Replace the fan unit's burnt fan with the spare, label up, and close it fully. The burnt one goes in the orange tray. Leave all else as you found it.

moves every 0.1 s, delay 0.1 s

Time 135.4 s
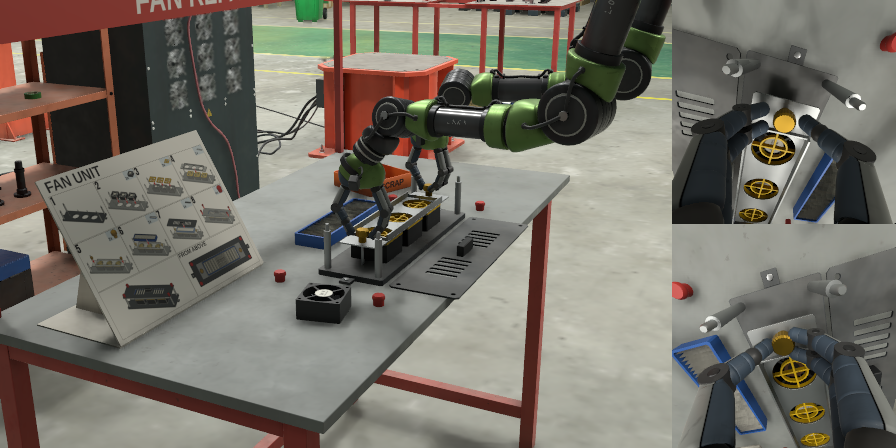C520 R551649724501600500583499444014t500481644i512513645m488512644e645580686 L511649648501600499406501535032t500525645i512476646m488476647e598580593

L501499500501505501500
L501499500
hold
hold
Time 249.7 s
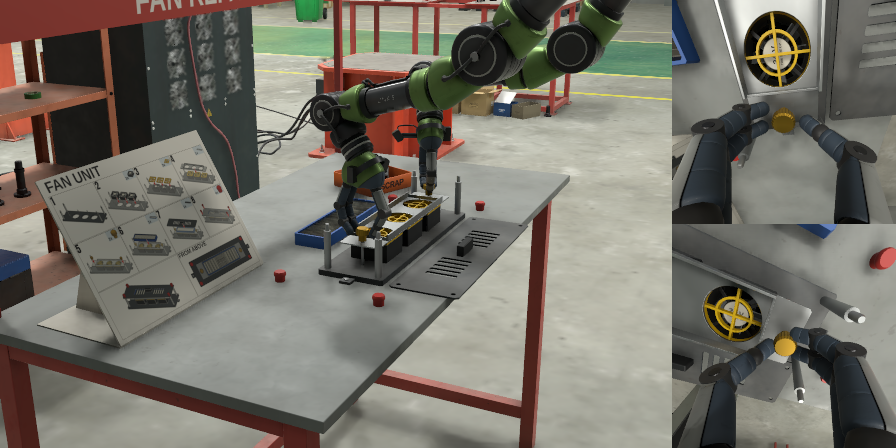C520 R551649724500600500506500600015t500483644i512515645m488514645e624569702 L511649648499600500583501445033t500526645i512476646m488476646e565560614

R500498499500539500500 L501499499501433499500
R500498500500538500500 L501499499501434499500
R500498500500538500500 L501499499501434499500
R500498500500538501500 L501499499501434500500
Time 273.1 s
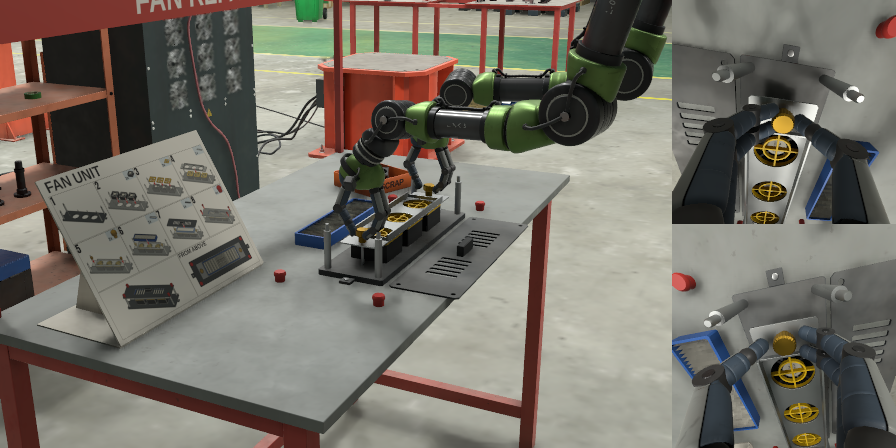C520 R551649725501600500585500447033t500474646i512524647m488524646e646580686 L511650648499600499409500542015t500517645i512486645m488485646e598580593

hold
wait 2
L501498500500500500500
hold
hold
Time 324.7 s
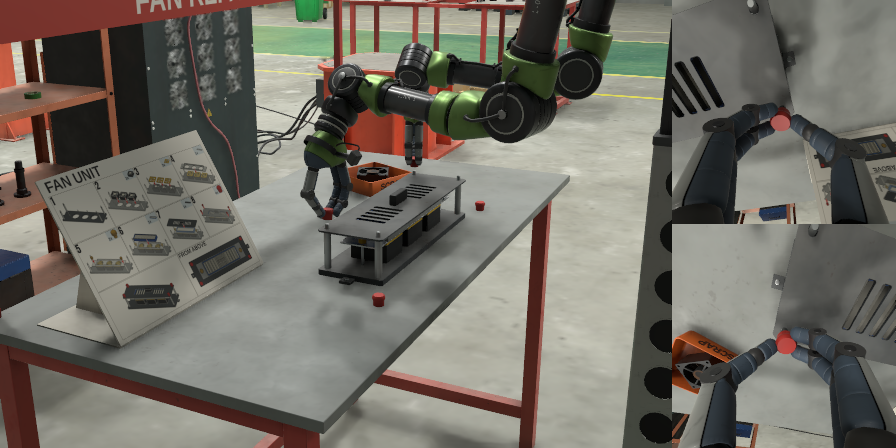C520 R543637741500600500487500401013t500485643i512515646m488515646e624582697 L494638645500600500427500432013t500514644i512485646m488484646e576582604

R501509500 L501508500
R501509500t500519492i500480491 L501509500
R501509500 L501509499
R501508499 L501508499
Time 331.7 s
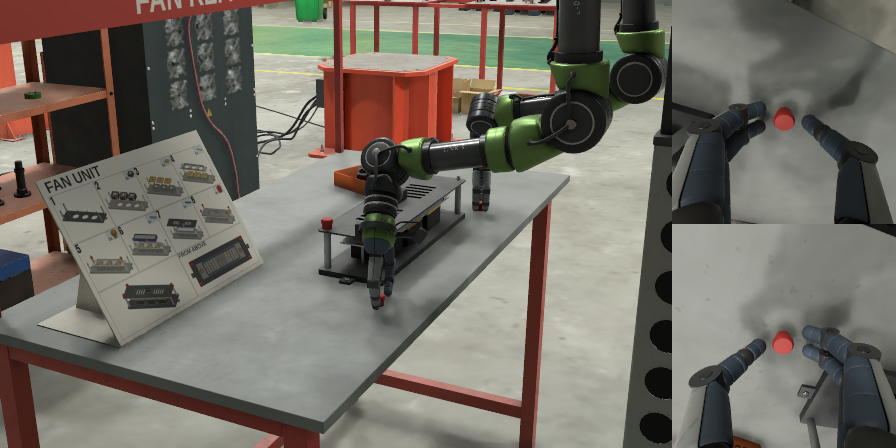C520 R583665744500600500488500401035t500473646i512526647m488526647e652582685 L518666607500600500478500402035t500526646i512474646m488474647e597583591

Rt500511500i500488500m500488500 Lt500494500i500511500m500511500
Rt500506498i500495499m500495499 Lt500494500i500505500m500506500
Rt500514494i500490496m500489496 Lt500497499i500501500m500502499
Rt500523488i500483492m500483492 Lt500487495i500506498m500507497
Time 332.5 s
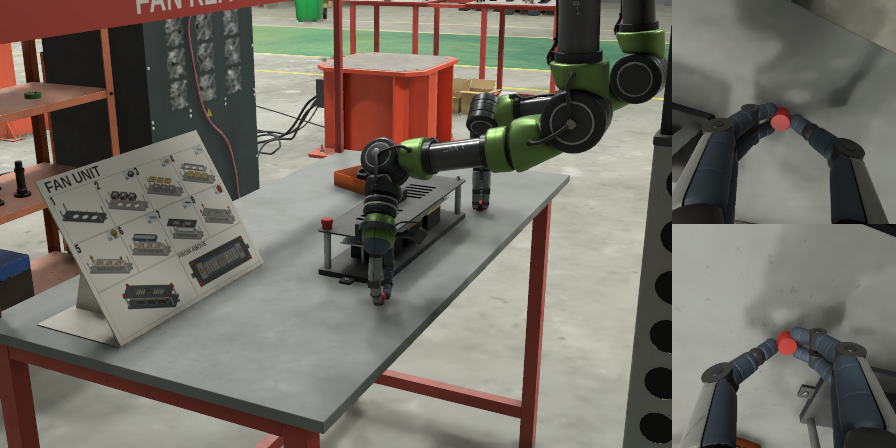C520 R583665744500600500488500401013t500486643i512516646m488516646e652582685 L518666607500600500478500402013t500514644i512484646m488484647e597583591

Ri500480492 Lt500477488
Lm500523490
hold
R501499500 L501498499
R501493500 L500492499
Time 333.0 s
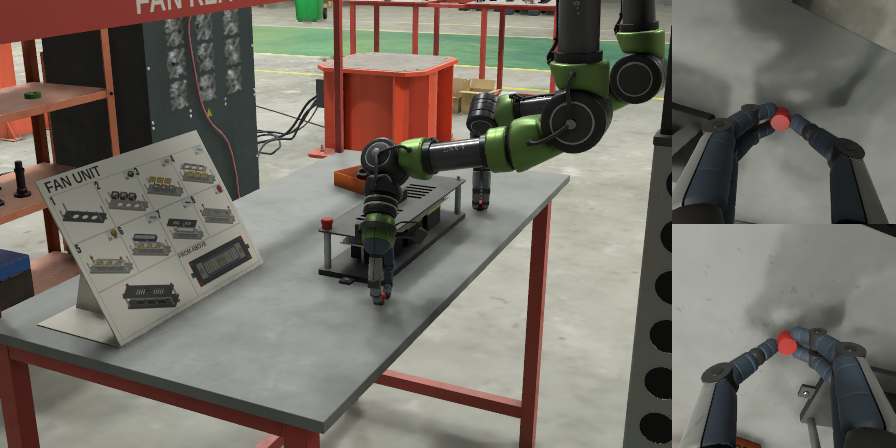C520 R583665744500600500488500401013t500486643i512516646m488516646e652582685 L518666607500600500478500402013t500514644i512484646m488484647e597583591

R501485500 L501484499
R501473499 L501471500
R501462499 L501460500
R501452499 L501449500
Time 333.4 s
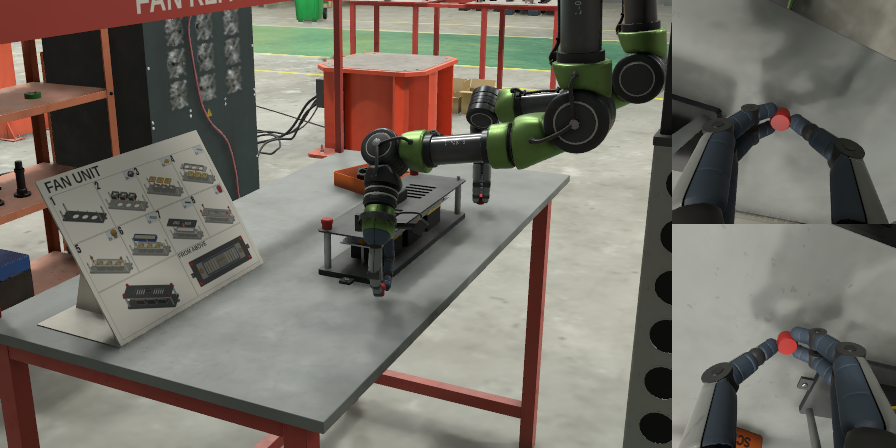C520 R583660744500600500488500401013t500486643i512516646m488516646e653582685 L518660607500600500478500402013t500514644i512484646m488484647e598583590

R500447499 L501444501500501500500
R496446494 L501445512500509500500
R488449488 L501451525500518499500
R476463477t500521490i500480491m500479490 L502466541500528499500
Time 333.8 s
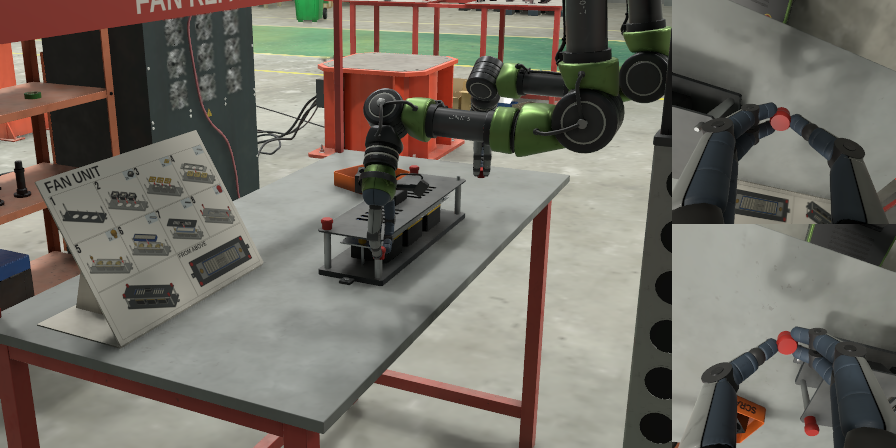C520 R583643743500600500488500401013t500486643i512516646m488516646e656581683 L518642609499600500474500404013t500514644i512484646m488484647e601582589

R467478468 L502481551500535500500
R465492465 L502493553500536500500
R469498468 L502499548500533500500
R478503477 L502503534501524500500
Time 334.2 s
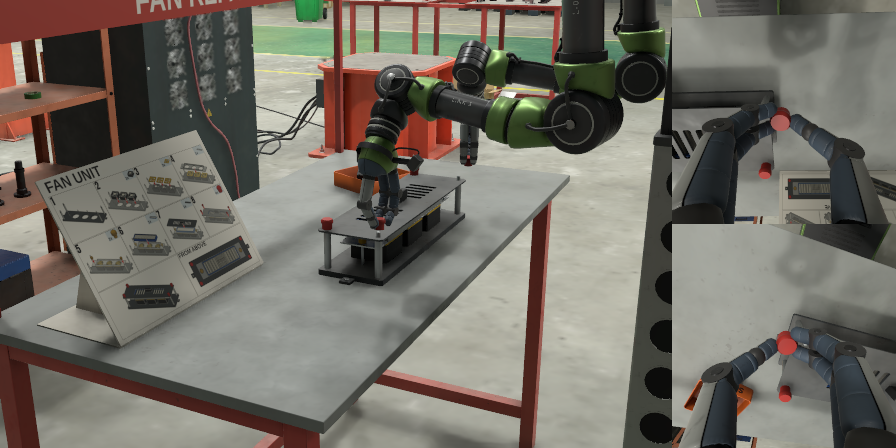C520 R573635733500600500488500401013t500486644i512516646m488516646e653582688 L518635624500600500440500420013t500514644i512484646m488484647e598582588

R487505486 L502506520501515500500
R495505493 L502506509
R499503497 L502504504501503500500
hold
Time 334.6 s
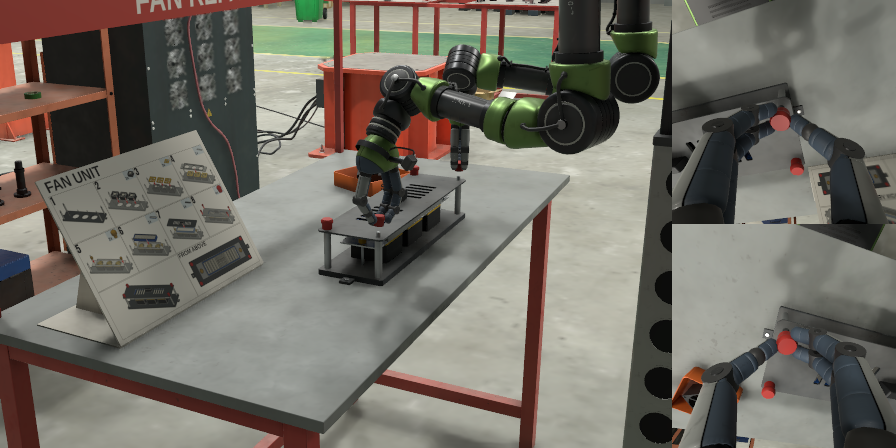C520 R568637728500600500488500401013t500486644i512516646m488516646e650583690 L518637632500600500427500432013t500514644i512484646m488484647e597583588

hold
Lt500478489i500521490m500523489
hold
R501500500
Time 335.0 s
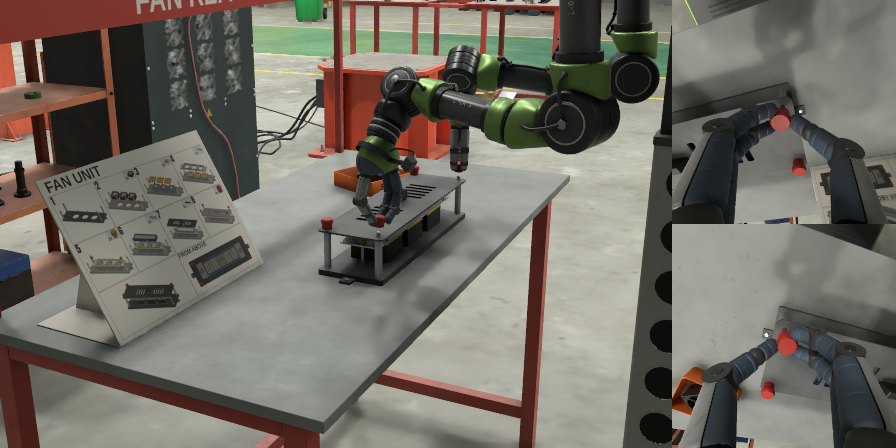C520 R568637728500600500488500401013t500486644i512516646m488516646e649583690 L518637632500600500427500432013t500514644i512484646m488484647e597583588

hold
R501502499t500520491 L501501499
R501505499 L501504500
R501507499500501500500 L501508500
R501509500 L501509500
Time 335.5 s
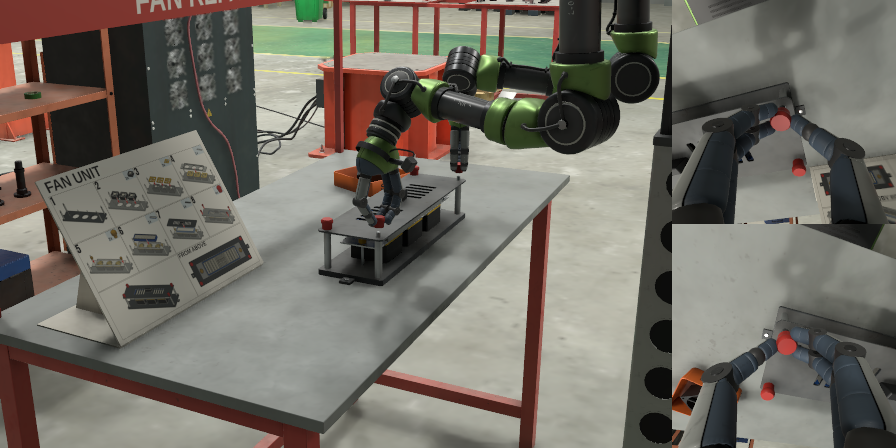C520 R568638728500600500488500401013t500485644i512515646m488515646e649583690 L518638632500600500427500432013t500514644i512485646m488484646e597583588

R501509500 L501509500
R501509500 L501509499
R501507500 L501507499
hold
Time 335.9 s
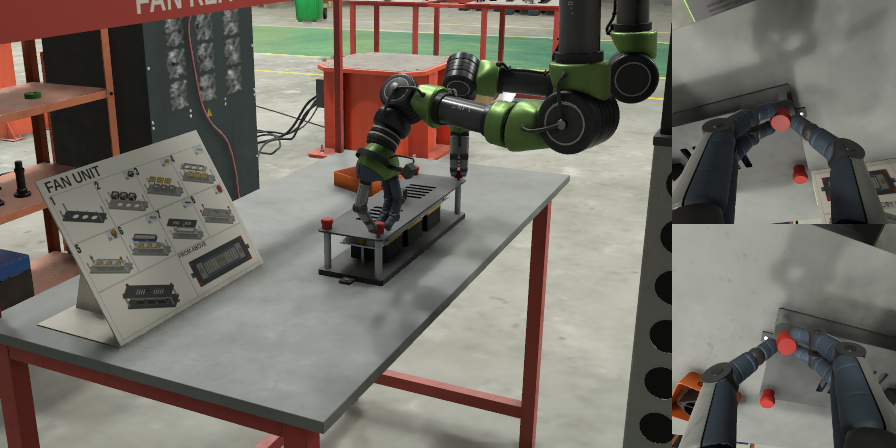C520 R568641728500600500487500401013t500485644i512515646m488515646e649583690 L518641632500600500427500432013t500514644i512485646m488484646e596583588

hold
R501500499
hold
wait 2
R501502499 L501502500
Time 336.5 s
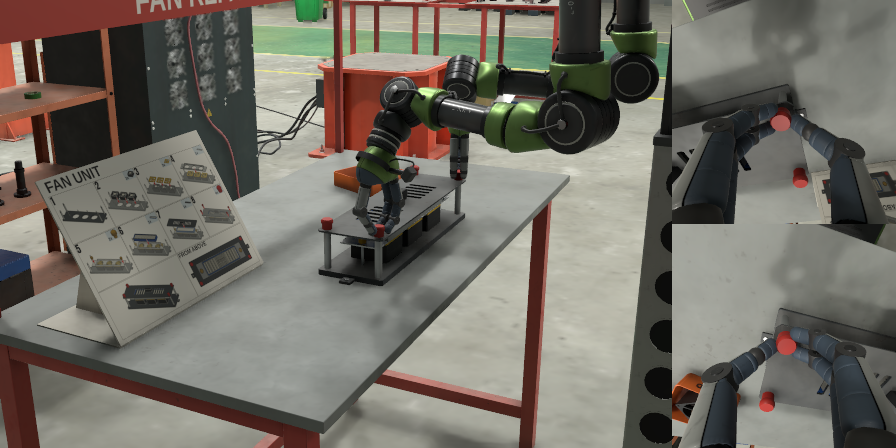C520 R568642728500600500487500401013t500485644i512515646m488515646e649583690 L518642632500600500427500432013t500514644i512485646m488484646e597583588

R501504499 L501504500
R501506499 L501505500
R501506499 L501506499
R501506500
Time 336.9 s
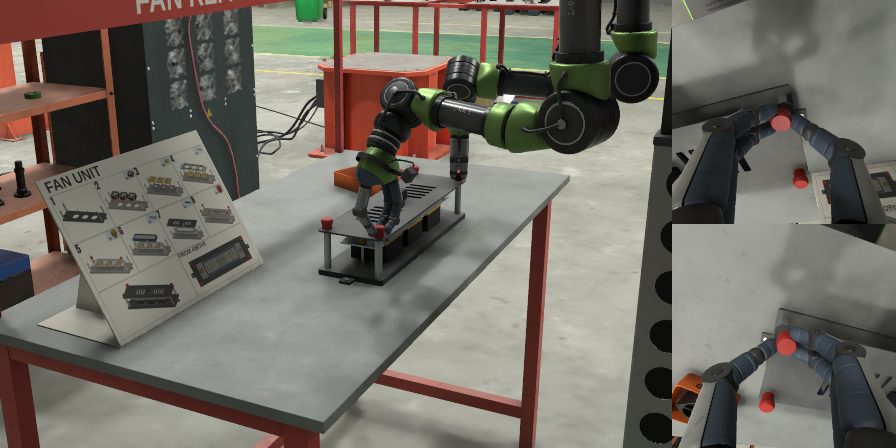C520 R568642728500600500487500401013t500485644i512515645m488515646e649583690 L518642632500600500427500432013t500515644i512485645m488485646e596583588

hold
R501503499 L501503500
R501501499 L501500500499501500500
R501499499 L501498500
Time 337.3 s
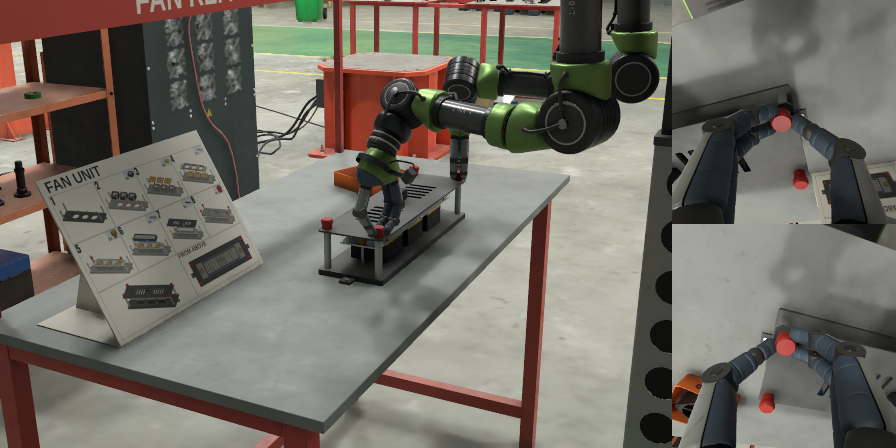C520 R568643728500600500487500401013t500484644i512514645m488514645e649583690 L518643632500600501427500432013t500515645i512486645m488485646e596583588

R501497499 L501497499
L501497499
hold
L501497499
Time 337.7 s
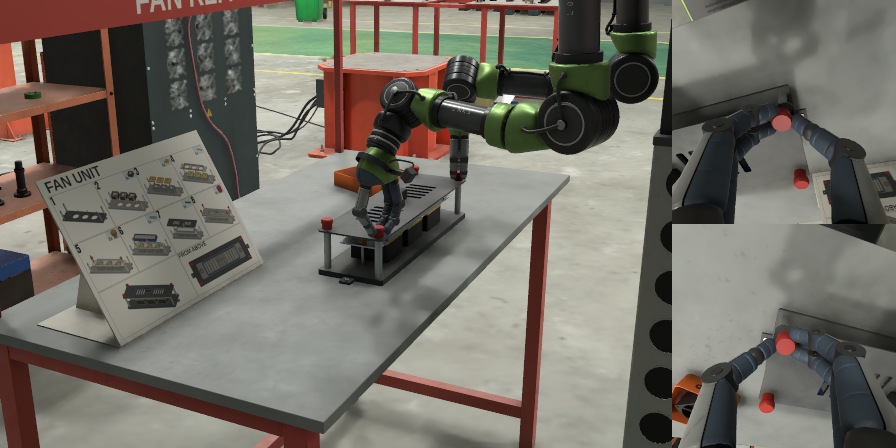C520 R568642728500600500487500401013t500484644i512514645m488514645e649583690 L518643632500600500426500433013t500515645i512486645m488485646e597583588

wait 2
R501497500t500512496i500491497m500490497 Lt500488495i500510496m500511496
R501495500t500501500i500499500m500499500 L501495499t500501500i500501500m500501500
R501489500t500499500i500501500m500501500 L501488499t500502500i500499500m500499500
R501482499t500497499i500502499m500502499 L501481499t500502500i500498500m500498500
R501478499t500497499i500503499m500503499 L501478499t500503499i500497499m500497499
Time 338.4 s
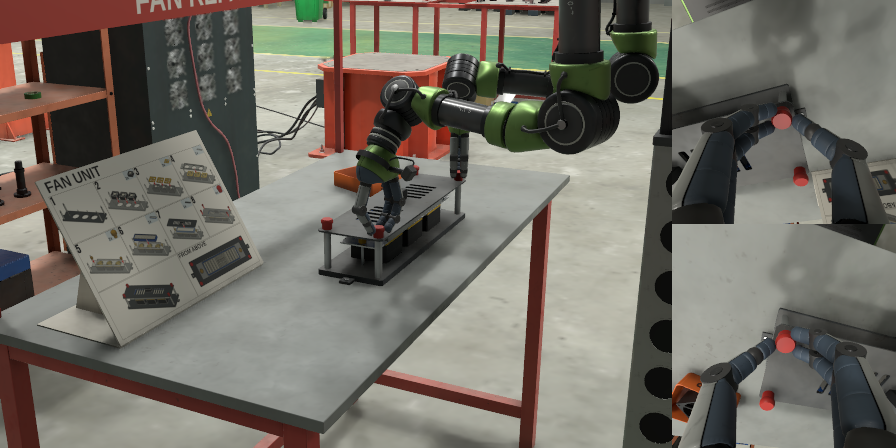C520 R568641729500600500487500401016t500483645i512516646m488516646e649583690 L518641632500600500426500433017t500517645i512484646m488483647e597583588

R501481499t500491500i500509500m500508500 L501482499t500508500i500491500m500492500
R501488500t500490501i500511501m500511501 L501488500t500511500i500489500m500489500
Rt500491501i500510501 Lt500509501i500490501
Ri500506501m500506501 Lt500506501
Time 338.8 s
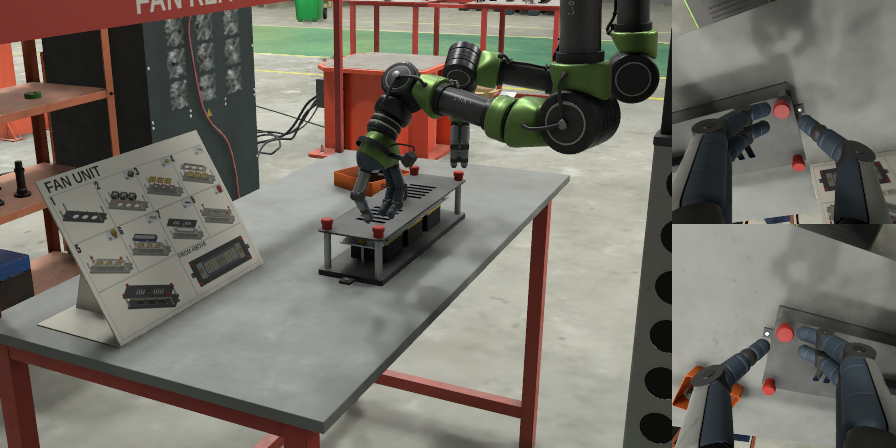C520 R568635728500600500487500401033t500474645i512524646m488524646e649583690 L518635632500600500426500433033t500526645i512476646m488475646e597583588

R501499499
Rm500502500 L501499499
Ri500501500 Lm500499500
R501498504t500492500i500509500m500509500 L497498497t500508499i500491500m500491500
R501497513500499500500t500490500i500510500m500510500 L489497492t500509499i500490500m500490500
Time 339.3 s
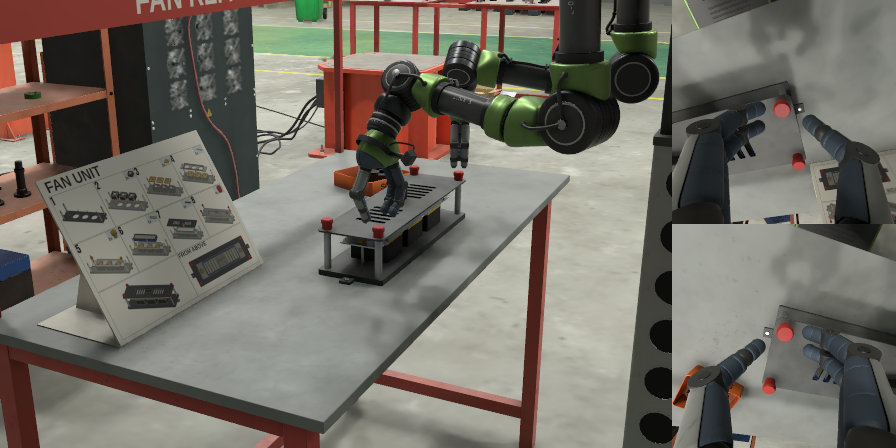C520 R568635728500600500487500401041t500470645i512529646m488529646e649583690 L518635632500600500426500433041t500530646i512472646m488471646e597583588

R501493528500498501500 L477493485500502500500t500508500
R501490544500497501500 L463490476500503500500
R501487557501496500500 L453487469500504500500
R501485564501495500500 L447485464500504501500
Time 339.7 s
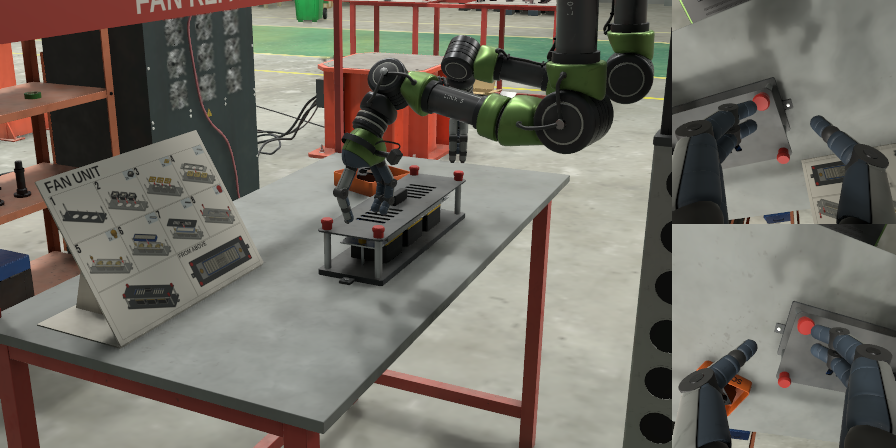C520 R568632738500600499489499401059t500461645i512538646m488538646e647583690 L510632627501600500425500434059t500539646i512462646m488462646e595583590

R501485562501495500500 L449485465500504501500
R502487555501496500500 L456487469500504501500
R502490542 L466490476
R502492529501498500500 L477492483499502501500
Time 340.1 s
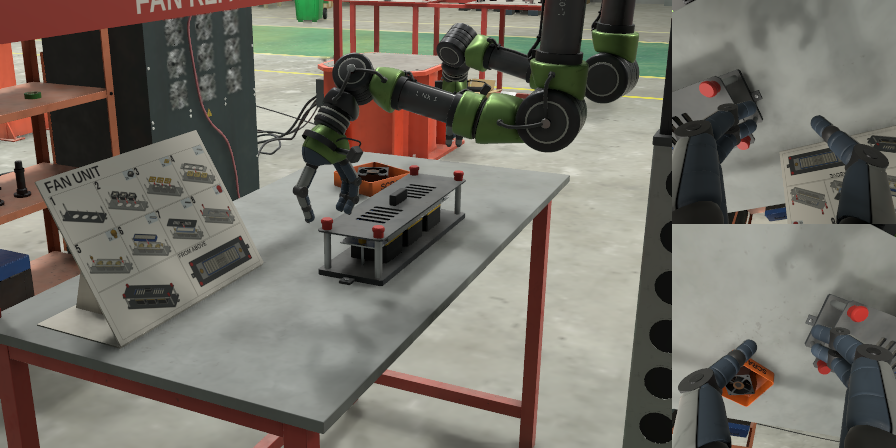C520 R568628758500600499494499400060t500461645i512538646m488538646e639583693 L493628616501600501422501438060t500539646i512462646m488462646e588583595

R501494518 L486494489
R501497510 L493497493500501501500
hold
hold
